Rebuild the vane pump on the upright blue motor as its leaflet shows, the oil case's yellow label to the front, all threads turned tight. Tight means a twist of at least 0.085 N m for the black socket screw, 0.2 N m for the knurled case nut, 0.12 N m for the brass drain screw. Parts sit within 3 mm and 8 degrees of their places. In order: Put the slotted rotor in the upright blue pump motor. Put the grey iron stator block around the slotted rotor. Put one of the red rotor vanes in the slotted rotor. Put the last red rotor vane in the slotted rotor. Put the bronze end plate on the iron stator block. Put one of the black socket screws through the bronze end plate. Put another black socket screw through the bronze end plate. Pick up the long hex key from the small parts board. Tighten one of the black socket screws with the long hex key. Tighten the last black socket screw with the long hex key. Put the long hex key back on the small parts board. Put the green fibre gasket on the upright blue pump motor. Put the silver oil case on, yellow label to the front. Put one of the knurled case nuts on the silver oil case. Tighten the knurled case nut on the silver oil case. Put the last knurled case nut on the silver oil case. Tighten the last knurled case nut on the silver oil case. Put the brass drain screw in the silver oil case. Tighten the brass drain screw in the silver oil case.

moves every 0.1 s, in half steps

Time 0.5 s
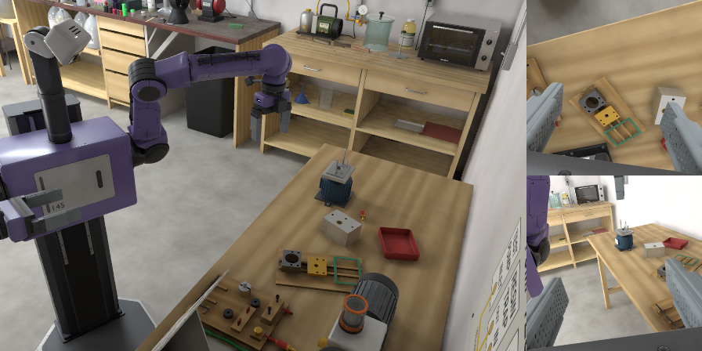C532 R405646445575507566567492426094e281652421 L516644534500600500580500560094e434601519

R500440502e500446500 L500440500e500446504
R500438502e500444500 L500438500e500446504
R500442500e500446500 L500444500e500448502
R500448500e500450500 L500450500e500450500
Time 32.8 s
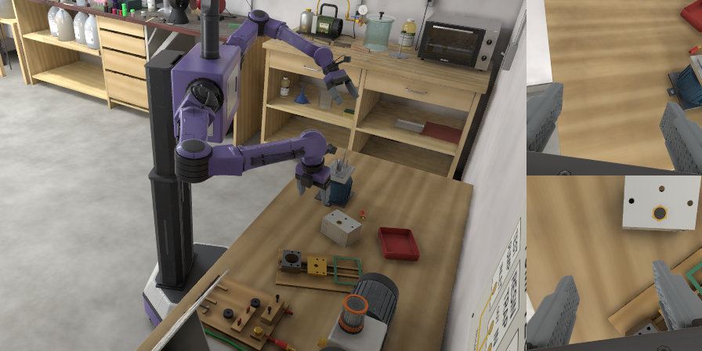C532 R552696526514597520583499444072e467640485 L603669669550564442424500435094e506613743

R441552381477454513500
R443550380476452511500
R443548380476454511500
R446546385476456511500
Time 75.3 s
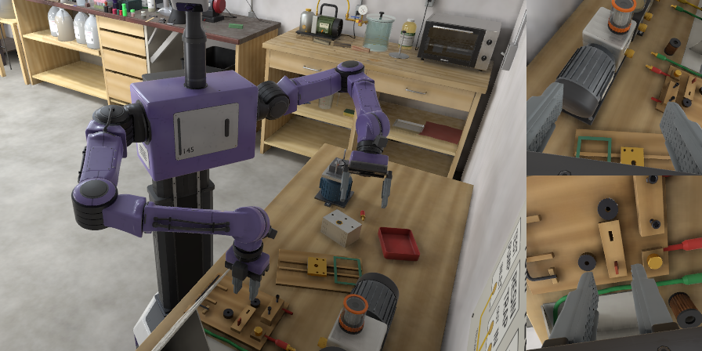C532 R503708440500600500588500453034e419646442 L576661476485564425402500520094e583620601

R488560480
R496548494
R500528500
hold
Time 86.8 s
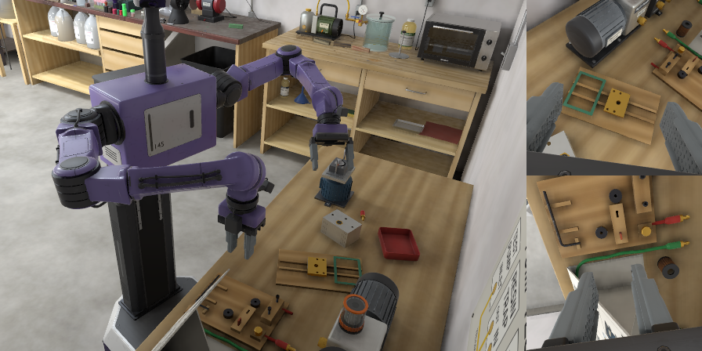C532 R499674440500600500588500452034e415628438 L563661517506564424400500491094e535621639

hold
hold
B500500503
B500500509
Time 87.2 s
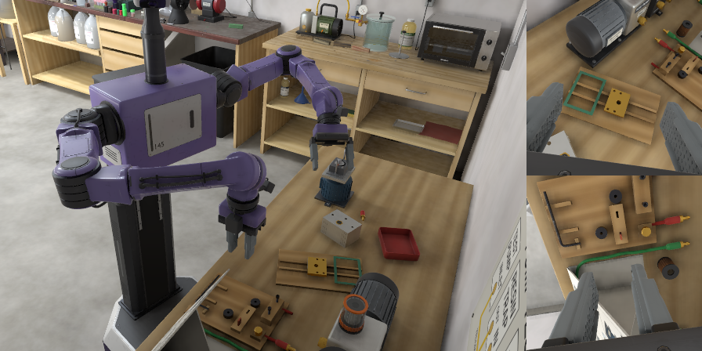C532 R499674440500600500588500453034e415628438 L563661518507564424400500491094e534621639

B500500518
B500500526
L501500503 B500500533
R501498503 L501500504 B500500540
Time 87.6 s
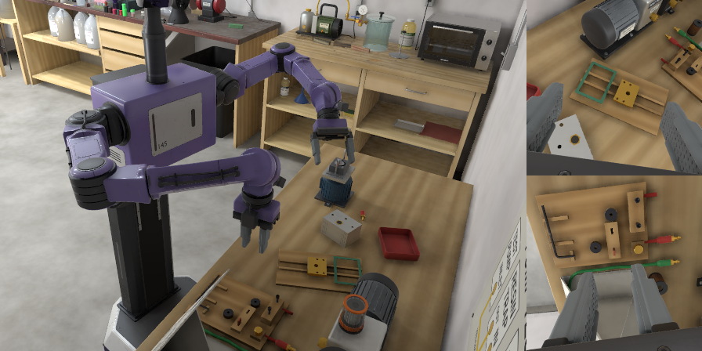C532 R508674446500600500591500460034e424628438 L566661529512564424401500483094e529621647

B500500547
R501500503 B500500553
R501500503 B500500559
B500500565
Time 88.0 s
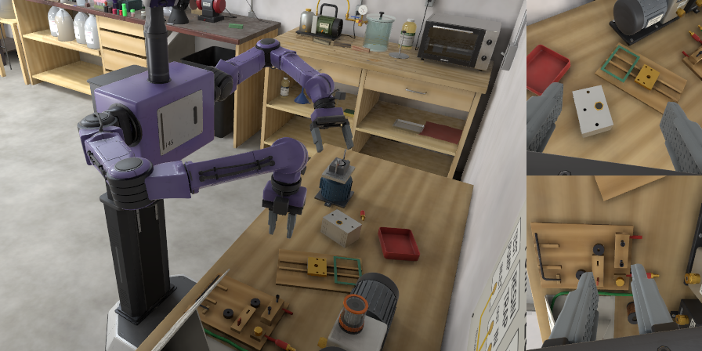C532 R526674461500600500597500474034e442628439 L570661551524564427405500469094e516621661

L501500503 B500500570
B500500574
B500500578
B500500582
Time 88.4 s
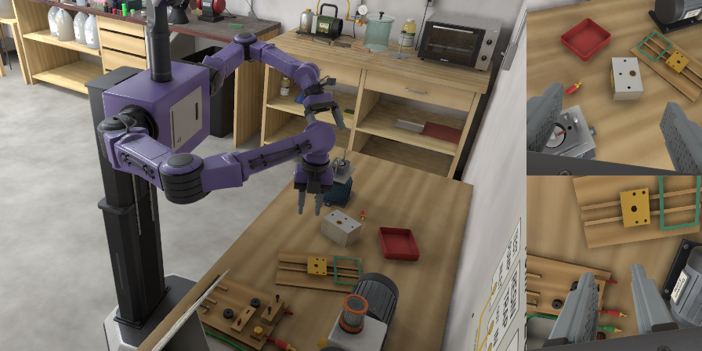C532 R545674485500600500600500495034e467628446 L569661583539564434414500449094e494622678

B500500585
B500500588
R500500503 B500500590
R500500503500498500500 B500500591
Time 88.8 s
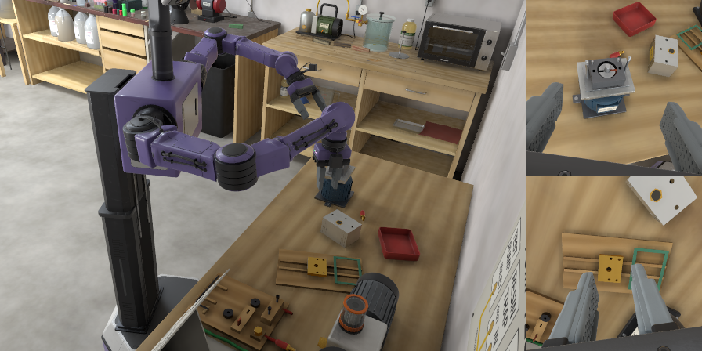C532 R561674518500600500598500520034e494628460 L560661618554564445429500430094e464622692

L498500501 B500500591
B500500590
R499498498 B500500590
B500500588
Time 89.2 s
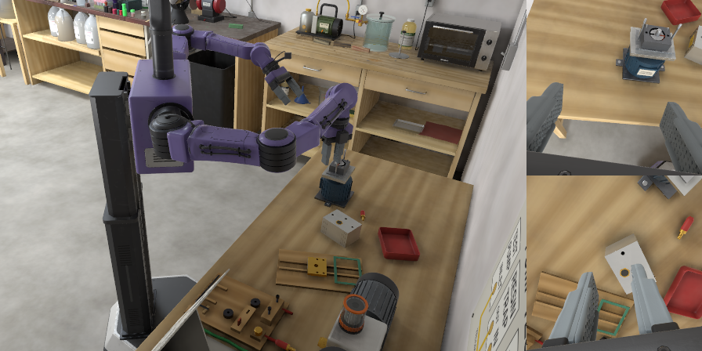C532 R567674549500600500591500542034e518628482 L544661647565564459446500416094e430622698

B500500587
B500500583
B500500580
B500500576
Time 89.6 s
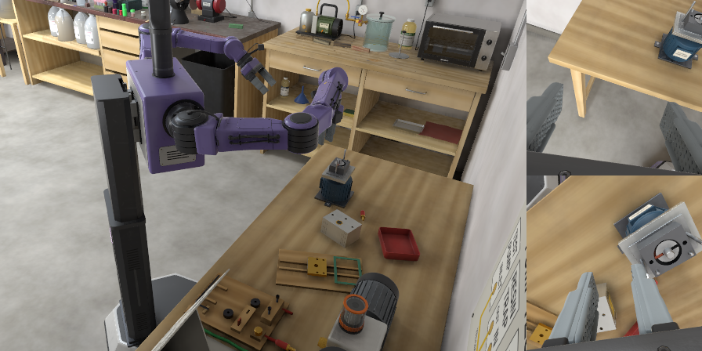C532 R566674584500600500578500562034e535628506 L521661673572564475468500405094e398622696

B500500572
R500500498 B500500567
L502500498 B500500561
B500500555
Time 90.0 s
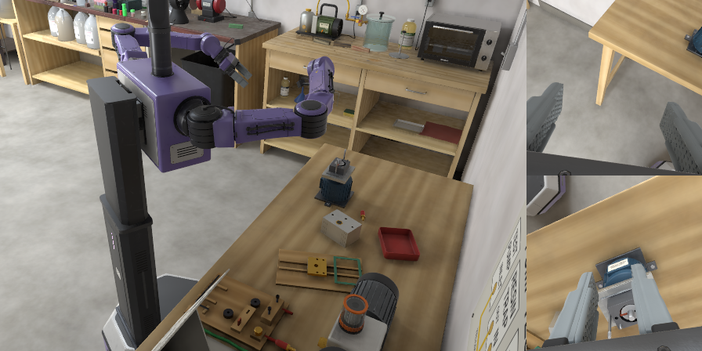C532 R560674611500600500565500576034e543628529 L498661690576564489486500401094e373622689

B500500549
R502500498500502500500 B500500542
L500498498 B500500535
R500500498 B500500528
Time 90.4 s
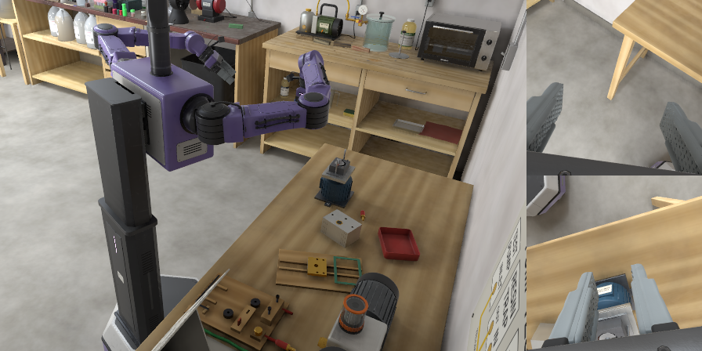C532 R553674627500600500556500583034e547628544 L482661698577564499499500400094e358621682

R501500496 L502498498 B500500521
B500500513
R503500497 L504500499 B501500505
B507500501
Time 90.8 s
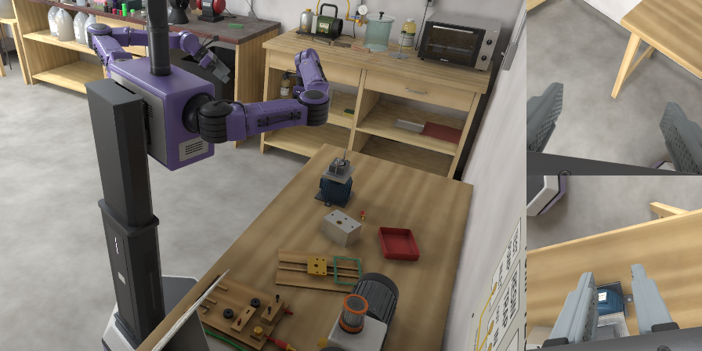C532 R550674632500600500552500585034e548628549 L477661701577564502503500400094e353621679

L502500499 B520500500
B534500500
B547500500
B557500501
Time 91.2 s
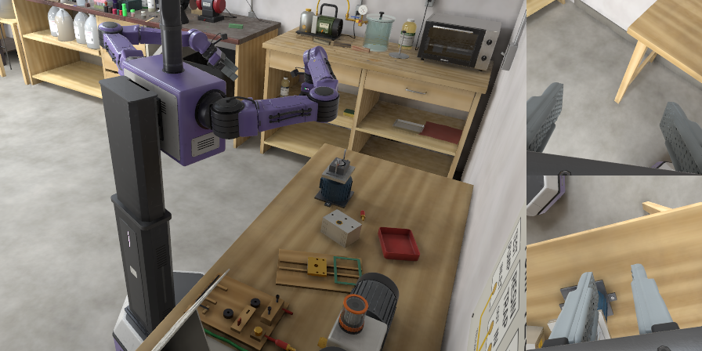C532 R561674642500600500552500585034e556628557 L487661710577564502503500400094e362621687

B564500502
B565500502
B563500502
B558500501
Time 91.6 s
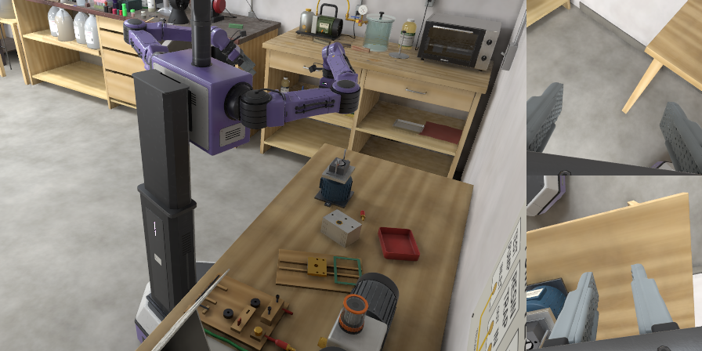C532 R580674661500600500552500586034e575628575 L506662729577564503504500400094e380621704

B549500501
B536500501
B522500501
B509500499
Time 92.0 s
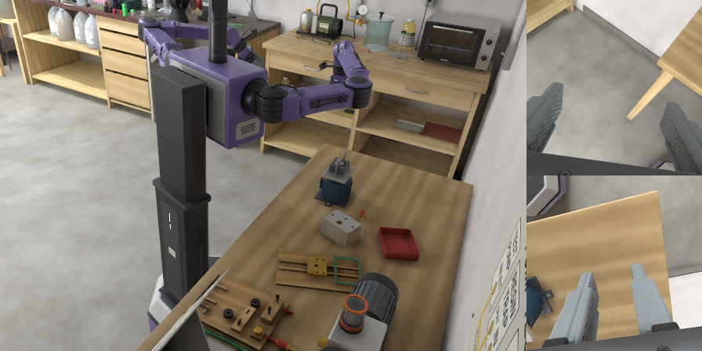C532 R590675671500600500552501586034e587628587 L515662738576565502504499400094e391621715

B501500494
B498500485
B499500475
R504502499 B500500466
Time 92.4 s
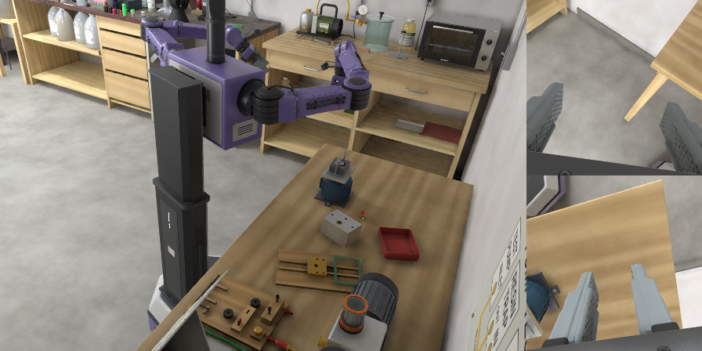C532 R592674664500600500556500583034e586628582 L521661735577564499499500400094e395621718

L508502500 B500500459
L504500499 B500500451
B500500443
R498498496 B500500436
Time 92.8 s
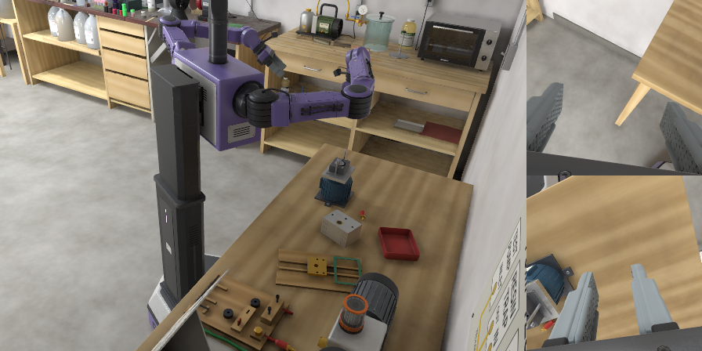C532 R600674645500600500567500574034e583628566 L540661725576564488485500401094e412620725

L502500498 B500500431
B500500426
B500500421
R500500498 B500500416
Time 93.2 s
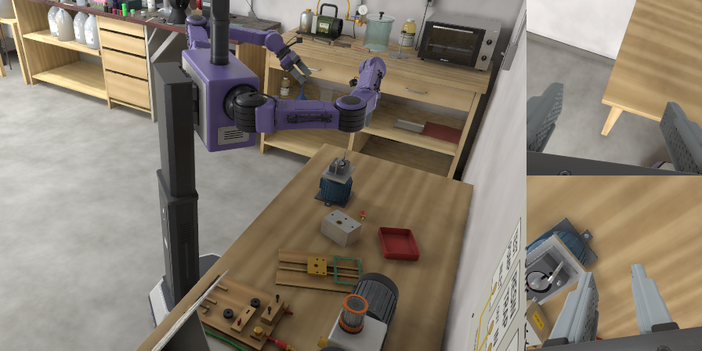C532 R607674614500600500581500558034e573628541 L565662706571564472464499407094e439620733

B500500414
B500500412
B500500411
B500500411
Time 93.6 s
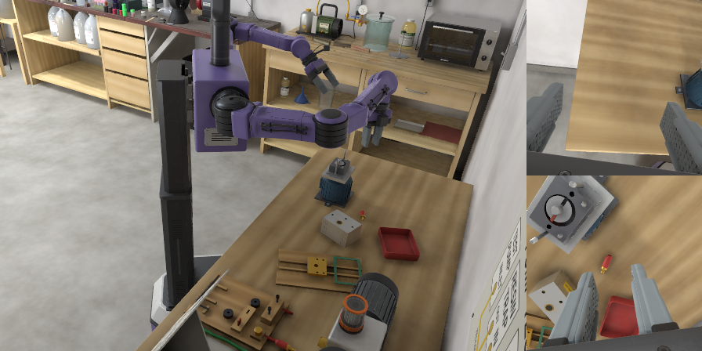C532 R606674583500600500592500540034e556628516 L585661681564564458445500416094e472620735

B500500412
B500500414
B500500417
B500500421
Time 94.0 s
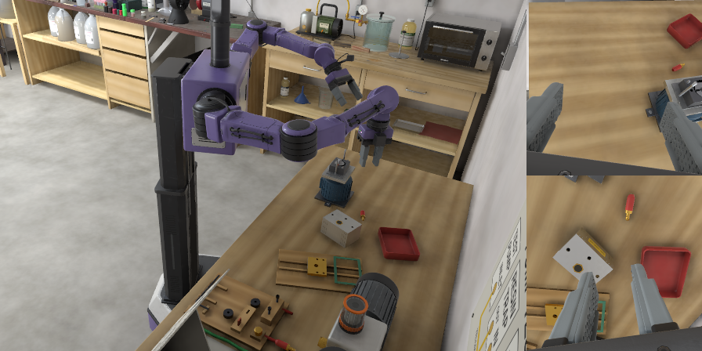C532 R596674545500600500599500514034e533628496 L603661645550564442425500434094e504620728

B500500425
B500500430
B500500437
B500500444
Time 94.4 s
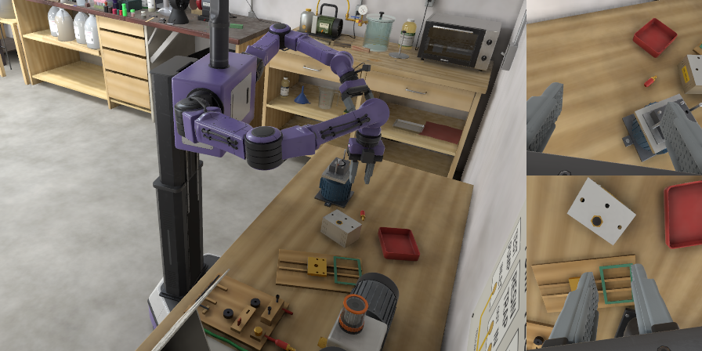C532 R583674520500600500600500494034e511628484 L609661617538564434413500450094e529620717

B500500451
B500500459
R502500501 L499500504 B500500468
B500500477
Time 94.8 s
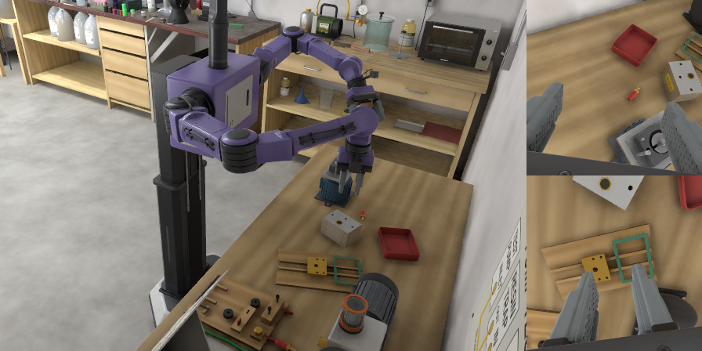C532 R574674507500600500599500483034e496628479 L609661601531564430409500460094e543620708

R502500504 B500500485
L501500503
hold
hold
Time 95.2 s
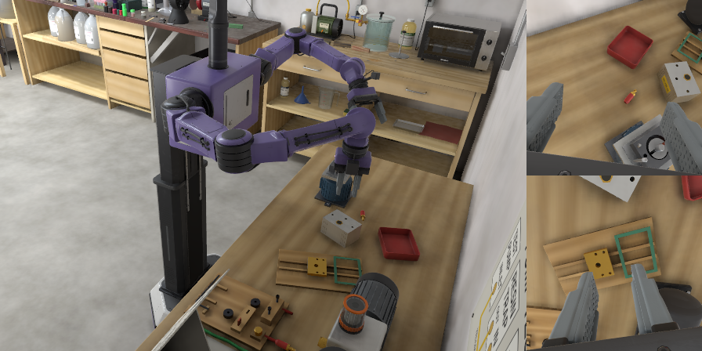C532 R572674506500600500598500482034e493628478 L609661599529564429408500461094e545620706

hold
R500498500
hold
hold
R500500500
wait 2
E497500
E479501
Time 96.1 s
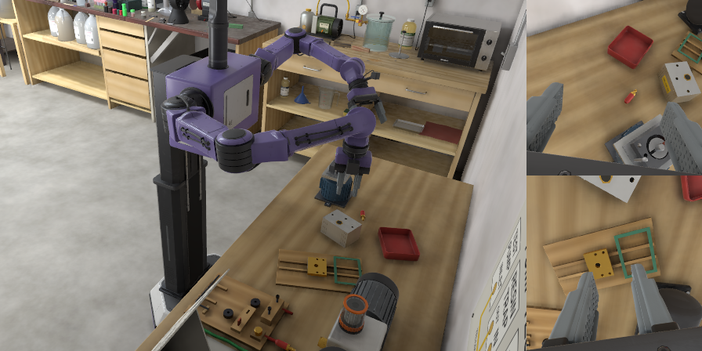C532 R572674506500600500598500482034e493628478 L610661599529564429408500461094e545621707

E449502
E419503
E402503
E407503
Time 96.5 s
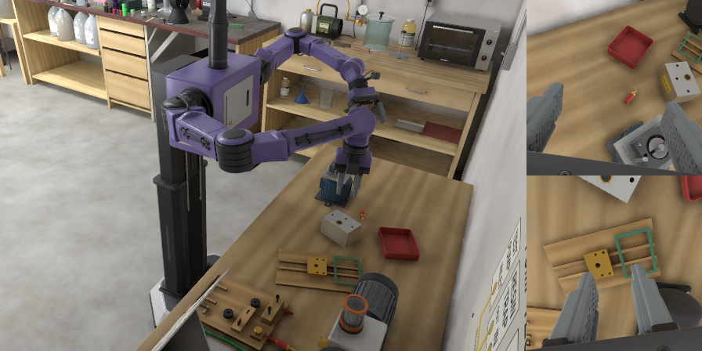C532 R572674506500600500598500482034e493628478 L610661599529564429408500461094e545621707

E434502
hold
hold
hold
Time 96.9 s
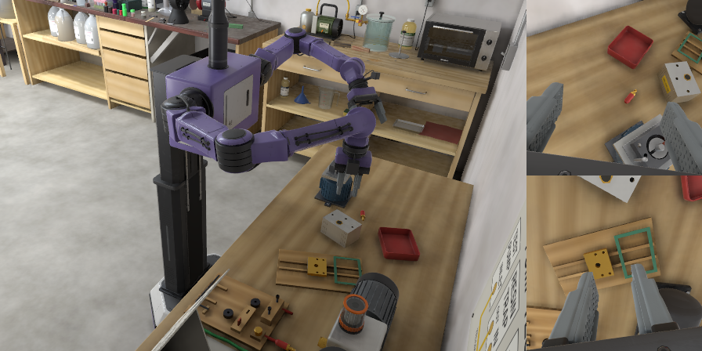C532 R572674506500600500598500482034e493628478 L610661599529564429408500461094e545621707

hold
hold
hold
R487506489500502500500
R473512475500504500500
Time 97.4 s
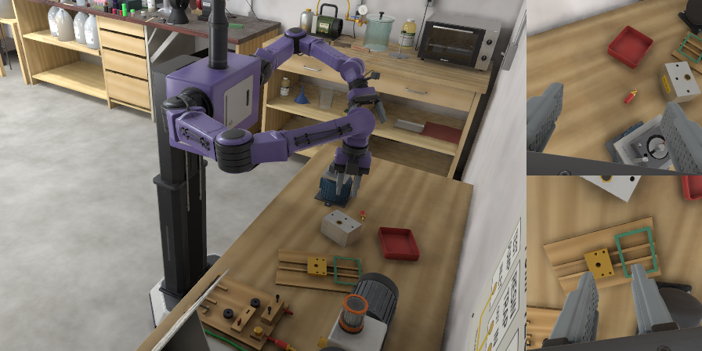C532 R572674505500600500598500482034e493628478 L610661599529564429408500461094e545621707

R449524450500506500500
R433532434500508500500
R418538421500510500500
R412540416500512500500
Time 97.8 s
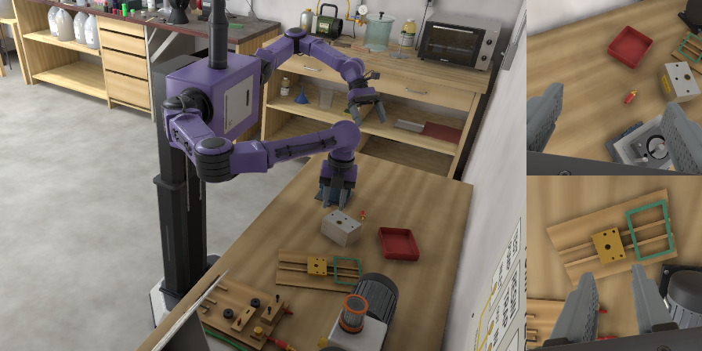C532 R560680494501600500597499476034e481631471 L610661599529564429408500461094e545621707

R411542414500512500500
R412542416500512502500
R416542419500510502500e408520478
R422540425500510502500
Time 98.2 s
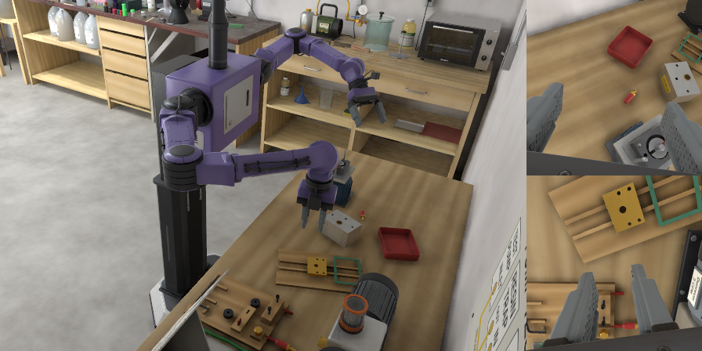C532 R545687479500600500595500470034e464634465 L609661599529564429408500461094e545621707

R432532436500508500500
R443526448500508500500
R449524450500506502500
R445526448500506502500
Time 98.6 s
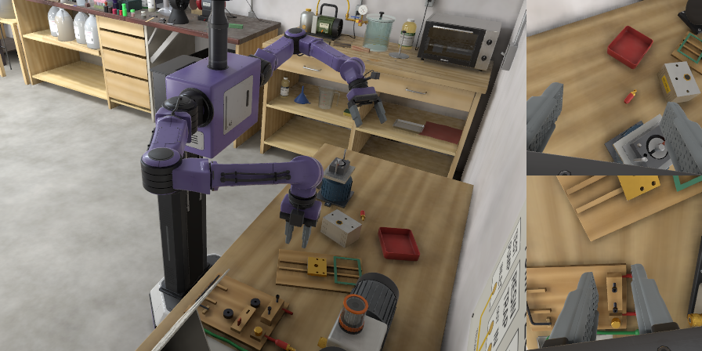C532 R534692469500600500594500466034e452636464 L609661599529564429408500461094e545621707

R435532435500508502500
R422538425500510500500
R414542416500512500500
R412542416500512500500
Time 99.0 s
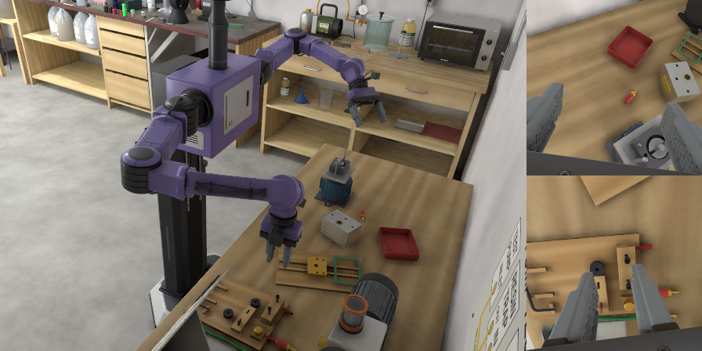C532 R521699456500600500592500460034e440636465 L609661599529564429408500461094e545621707

R412542416500512500500
R412542416500510500500
R418542421500510500500
R427544430500508500500
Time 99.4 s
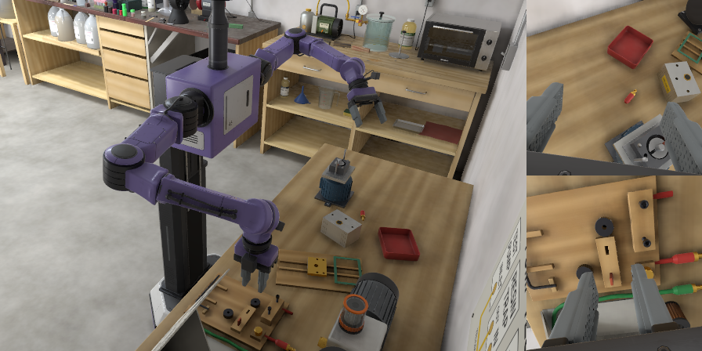C532 R506706442500600500589500454034e429637468 L610661599529564429408500461094e545621707

R447552448498508502500
R467562468
R486560484
R494548495
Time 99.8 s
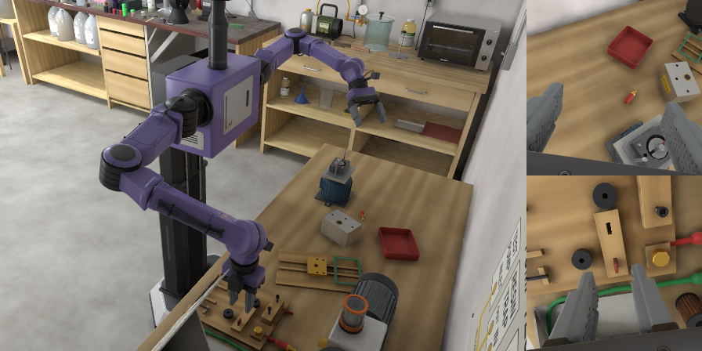C532 R501716437499600500588500452034e427637468 L610661599529564429408500461094e545621707

R498528500
hold
R500502500500500498500
hold
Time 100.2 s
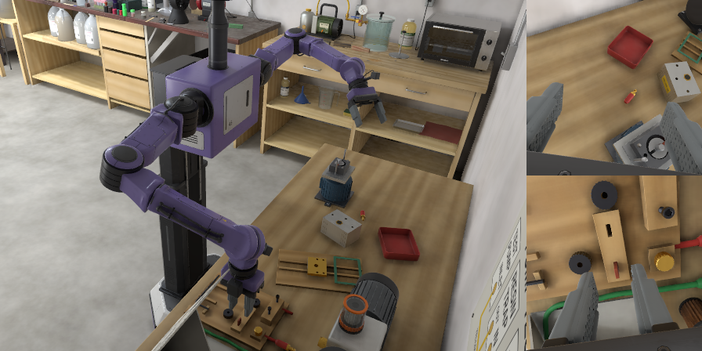C532 R500719437500600500588500452034e427638468 L609661599529564429408500461094e545621707

hold
R499486510 L500490500
R496468522 L500480500
R490444539 L500470500e500504502
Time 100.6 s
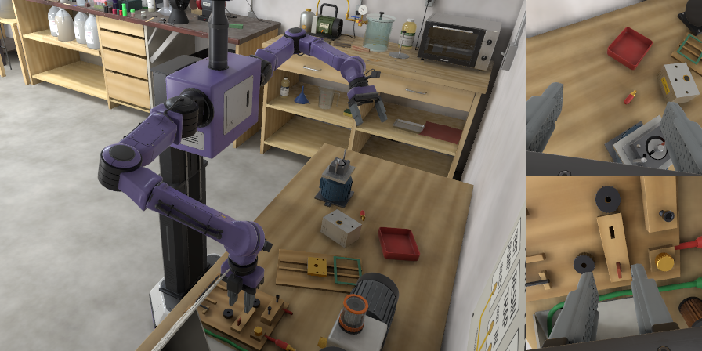C532 R500716439500600500588500452034e426637469 L610659599529564429408500461094e545621707

R486430551 L498468502e500506502
R486432553 L500470502e500508504
R489440547 L500474502e500504502
R489444545
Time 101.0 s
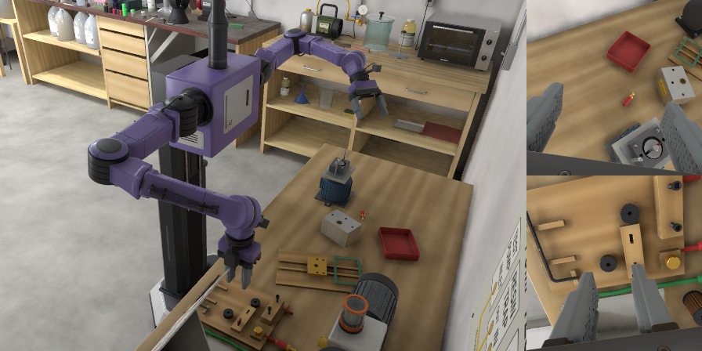C532 R498704447501600499588499452034e419636472 L609654599530564429408500461094e545622707

R491440545e477488512 L500492498e500500500
R488434551
R488432551
R489442545
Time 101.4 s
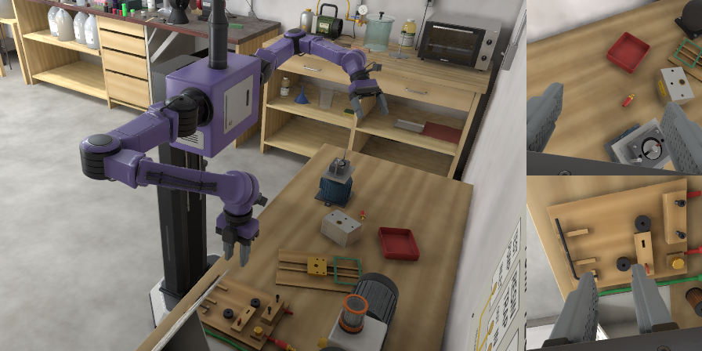C532 R496693456501600499588499452034e414634474 L610654599529564429408500461094e545621707

R492456533
R496476520
hold
hold
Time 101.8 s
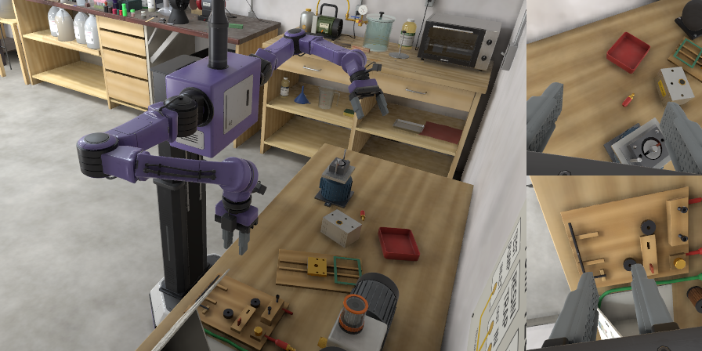C532 R495689459500600500588500452034e413633475 L610654599529564429408500461094e545621707

hold
hold
B500500496
B500500489
B500500479
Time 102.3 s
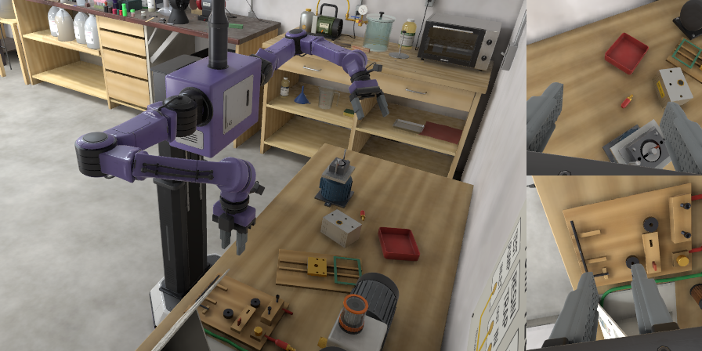C532 R493688459500600500587500450034e411633476 L610654597528564429407500463094e546622706

R498500498 B500500470
B500500461
R496500498 L498500498 B500500454
L500500498 B500500447
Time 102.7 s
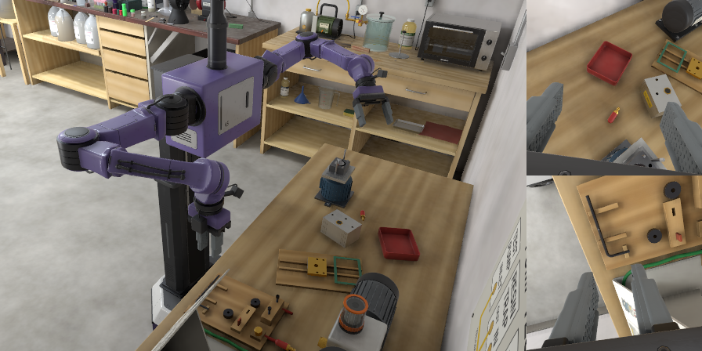C532 R479688456500600500582500442034e399633481 L609654583521564426404500472094e557621697

L500500498 B500500440
L500500498 B500500433
R498500500 B500500428
B500500423
